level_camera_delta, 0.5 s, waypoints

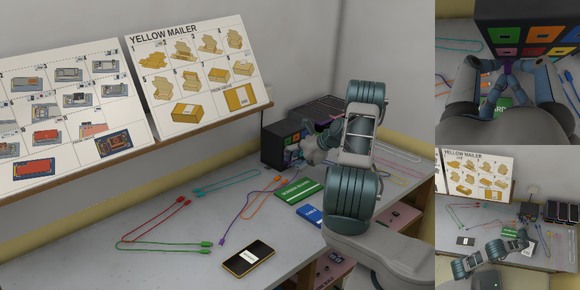R 274 797 1360, -47 72 51, 85 52 5, 21, tips 0 -30 158, 30 0 157, 0 9 153, -10 0 155. Base. Camera 854, -1 47 88, 100 1 0

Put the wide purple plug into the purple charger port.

R497500504499500503485t500501501i500500500m500490494r510500495 B500500500
